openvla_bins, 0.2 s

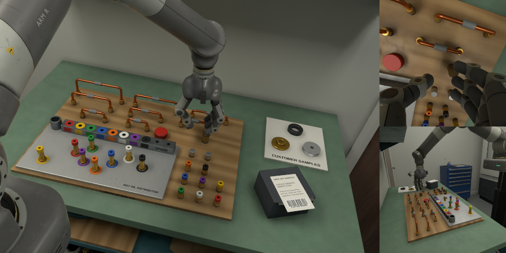R 29 -11 1043, -5 76 65, 100 3 4, 33, tips 0 -29 176, 30 27 178, 0 27 178, -30 27 178. Base. Camera 758, 9 -75 -65

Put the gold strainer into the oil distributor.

143 133 132 127 138 137 55 128 128 128 128 128 128 128 128 128 128 128 128 128 128 128
